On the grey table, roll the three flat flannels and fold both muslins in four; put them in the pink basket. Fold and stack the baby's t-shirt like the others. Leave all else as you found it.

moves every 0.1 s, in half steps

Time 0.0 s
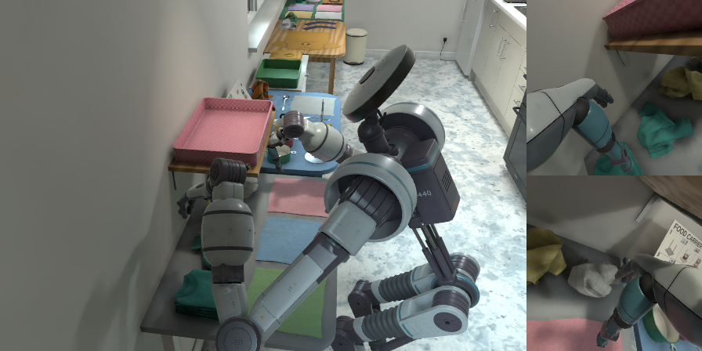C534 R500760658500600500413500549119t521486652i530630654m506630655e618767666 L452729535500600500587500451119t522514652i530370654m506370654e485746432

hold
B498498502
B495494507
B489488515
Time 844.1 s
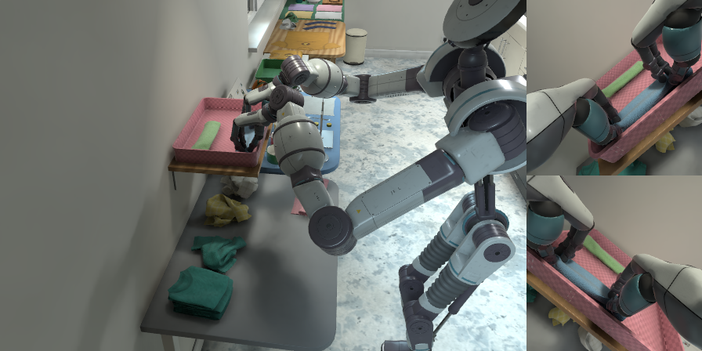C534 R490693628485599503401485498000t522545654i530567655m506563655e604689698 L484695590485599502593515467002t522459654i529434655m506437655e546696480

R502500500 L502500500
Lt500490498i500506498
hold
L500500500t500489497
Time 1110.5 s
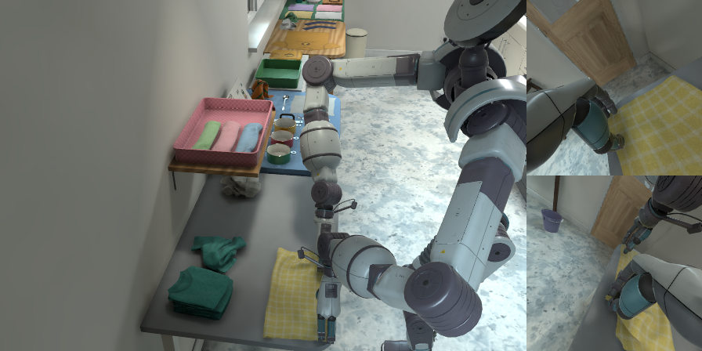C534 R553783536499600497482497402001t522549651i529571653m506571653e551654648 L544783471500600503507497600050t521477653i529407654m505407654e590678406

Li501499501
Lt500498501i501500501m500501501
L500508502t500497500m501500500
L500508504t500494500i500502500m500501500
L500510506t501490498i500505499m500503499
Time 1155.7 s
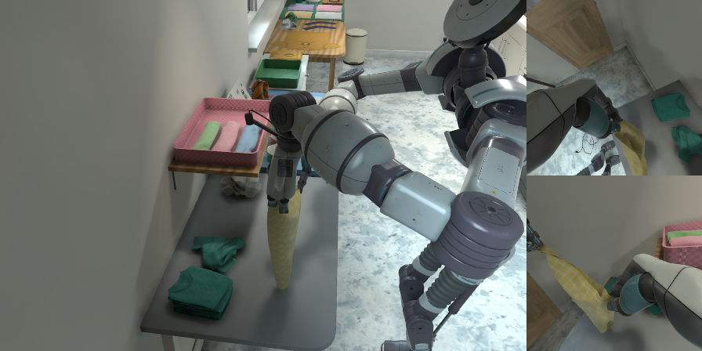C534 R525706545495569428401490497000t522545655i530563655m506564655e592680694 L509671480498587550506450587000t521449654i530433655m506438654e591628397

R502464506520498495500e462442497 L512536477500506498500
R502462502520500495500e459444493 L512536477500506498500
R502460502520500495500e461442489 L513536481500504498500
R502462502520500495500e463444487 L515538481500504498500
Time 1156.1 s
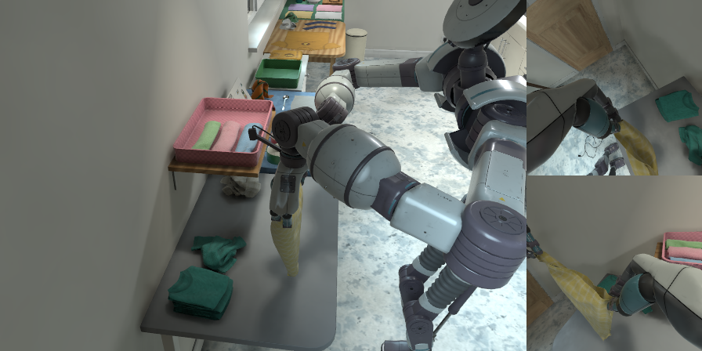C534 R526699546498578437400494496000t522545655i530563655m506564655e585669693 L512678476502587550509450586000t521449654i530433655m506438654e595630394

R502462502520500495500e463444485 L515538483500504498500
R502464502520500495500e463446483 L515540481500506496500
R502462502520502495500e465444480 L513538481500506496500
R502464502518502495500 L513536483500506498500
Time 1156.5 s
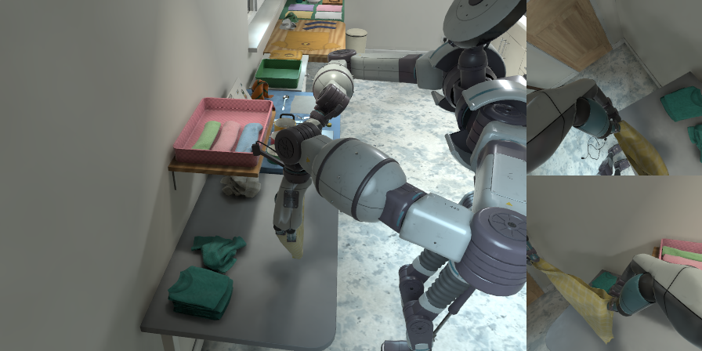C534 R526692547501586448400498496000t522545655i530563655m506564655e578658689 L515687472506587550511450586000t521449654i530433655m506438654e600633392

R502476500512500497500 L509522489
R500492502
hold
hold
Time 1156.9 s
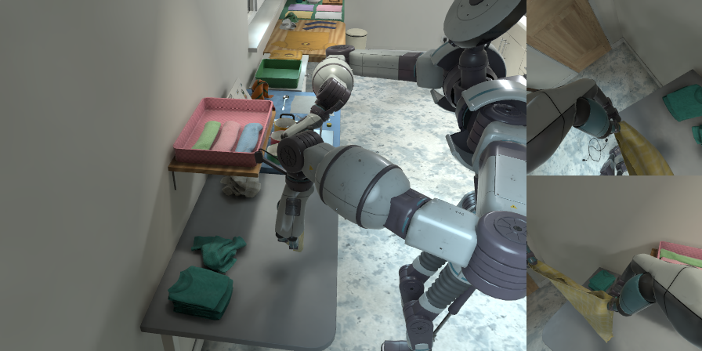C534 R527689547502588453400500496000t522545655i530563655m506564655e575654688 L516689471507587550512450586000t521449654i530433655m506438654e602633392

hold
hold
R500500498
R498500498
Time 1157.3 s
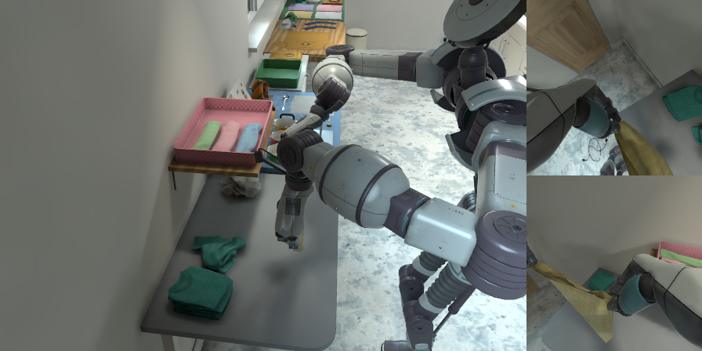C534 R526689547502588453400500496000t522545655i530563655m506564655e575654688 L516689471507587549512450586000t521449654i530433655m506438654e602633392

hold
hold
hold
hold
L500502500
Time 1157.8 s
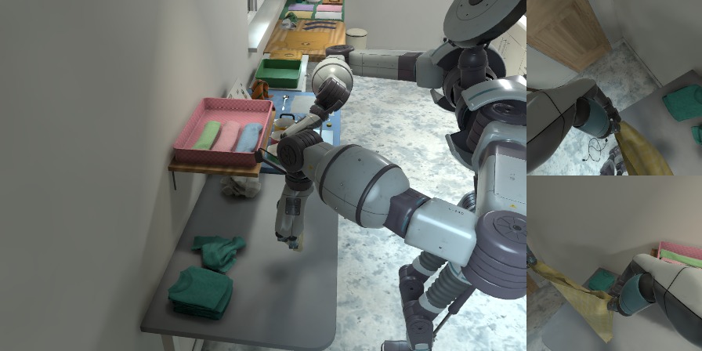C534 R526689547502588453400500496000t522545655i530563655m506564655e575654688 L516689471506587549512450586000t521449654i530433655m506438654e602633392

hold
Rt501518494i499489496m500494497
R500500506t501516495i499490496
R503500508t501515496i500491497m501495498
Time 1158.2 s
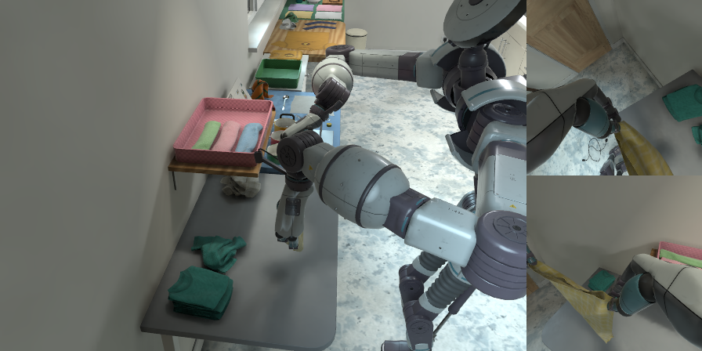C534 R526689548502588453400500496000t521545655i529562655m505563655e575654688 L516690471507587550512450586000t521449654i530433655m506438654e602633392

R503500510t501515496i500492497
R503500510t501514496
R501500512i499493498m500496498
R501500510
